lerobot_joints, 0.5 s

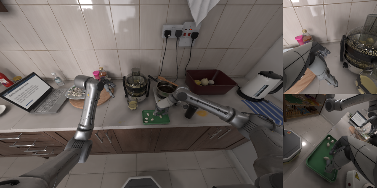R joints 37 53 -44 117 87 -68 -38, 525 -164 22, 0 1 -100, -8 100 1, 10, tips 17 32 122, 18 70 124, 6 47 80, -11 43 72. L joints 30 12 -3 111 24 -91 42, 685 175 133, 8 -50 -86, -99 -15 -1, 101, tips 9 7 134, 25 -110 136, 6 -110 136, -11 -110 132. Torso joints 795. Base. Head -3 43. Camera 139 -5 599, 73 -4 -68, -5 -100 0
{"right_j1.pos": 37.4, "right_j2.pos": 53.5, "right_j3.pos": -44.0, "right_j4.pos": 116.8, "right_j5.pos": 87.2, "right_j6.pos": -67.9, "right_j7.pos": -38.4, "right_grip.pos": 10, "right_thumb_x.pos": 16.6, "right_thumb_y.pos": 31.9, "right_thumb_z.pos": 122.1, "right_index_x.pos": 18.0, "right_index_y.pos": 69.7, "right_index_z.pos": 123.9, "right_middle_x.pos": 6.4, "right_middle_y.pos": 46.6, "right_middle_z.pos": 79.8, "right_ring_x.pos": -10.7, "right_ring_y.pos": 43.4, "right_ring_z.pos": 71.6, "left_j1.pos": 30.4, "left_j2.pos": 12.2, "left_j3.pos": -3.4, "left_j4.pos": 111.4, "left_j5.pos": 23.9, "left_j6.pos": -91.5, "left_j7.pos": 42.2, "left_grip.pos": 97, "left_thumb_x.pos": 9.2, "left_thumb_y.pos": 7.2, "left_thumb_z.pos": 133.7, "left_index_x.pos": 24.7, "left_index_y.pos": -109.9, "left_index_z.pos": 135.6, "left_middle_x.pos": 6.0, "left_middle_y.pos": -109.7, "left_middle_z.pos": 135.5, "left_ring_x.pos": -11.2, "left_ring_y.pos": -110.1, "left_ring_z.pos": 131.5, "t1.pos": 795.0, "forward.pos": 0.0, "left.pos": 0.0, "turn_left.pos": 0.0, "pan.pos": -2.9, "tilt.pos": 42.9}

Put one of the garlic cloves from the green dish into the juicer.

{"right_j1.pos": 36.2, "right_j2.pos": 52.9, "right_j3.pos": -44.7, "right_j4.pos": 116.1, "right_j5.pos": 86.0, "right_j6.pos": -67.0, "right_j7.pos": -39.4, "right_grip.pos": 8, "right_thumb_x.pos": 16.6, "right_thumb_y.pos": 32.9, "right_thumb_z.pos": 122.1, "right_index_x.pos": 18.1, "right_index_y.pos": 67.5, "right_index_z.pos": 123.6, "right_middle_x.pos": 6.3, "right_middle_y.pos": 46.9, "right_middle_z.pos": 80.5, "right_ring_x.pos": -10.7, "right_ring_y.pos": 43.4, "right_ring_z.pos": 71.2, "left_j1.pos": 30.5, "left_j2.pos": 12.2, "left_j3.pos": -3.5, "left_j4.pos": 111.4, "left_j5.pos": 23.9, "left_j6.pos": -91.4, "left_j7.pos": 42.2, "left_grip.pos": 97, "left_thumb_x.pos": 9.5, "left_thumb_y.pos": 8.1, "left_thumb_z.pos": 133.6, "left_index_x.pos": 24.6, "left_index_y.pos": -109.7, "left_index_z.pos": 135.7, "left_middle_x.pos": 6.0, "left_middle_y.pos": -110.4, "left_middle_z.pos": 135.5, "left_ring_x.pos": -11.2, "left_ring_y.pos": -110.4, "left_ring_z.pos": 131.6, "t1.pos": 795.1, "forward.pos": 0.0, "left.pos": 0.2, "turn_left.pos": 0.0, "pan.pos": -2.9, "tilt.pos": 42.9}
